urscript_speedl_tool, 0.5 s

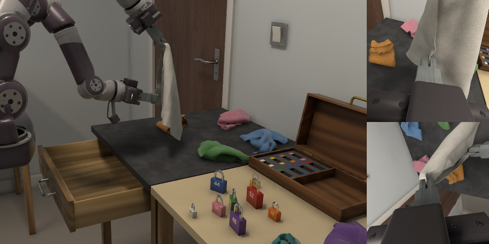R -67 176 1353, 54 78 30, -73 62 -29, 2. L -91 357 1340, 80 27 53, 55 0 -83, 2. Base. Camera 1363, 1 31 95, 100 -2 0

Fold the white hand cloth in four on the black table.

speedl(in_tool([0.000, 0.000, 0.000, 0.00, 0.00, 0.00]), a=5) # right
rq_move(251) # right
speedl(in_tool([0.000, 0.000, 0.000, 0.00, 0.00, 0.00]), a=5) # left
rq_move(255) # left
set_base([0.000, 0.000, 0.000])
